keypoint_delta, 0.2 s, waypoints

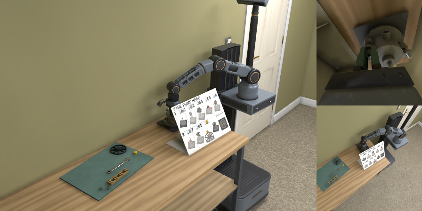R 82 984 1906, 0 100 0, -58 0 81, 12. Base. Camera 1097, -1 43 90, 100 2 0

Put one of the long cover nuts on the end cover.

R499500499512500499489500503 B500500499
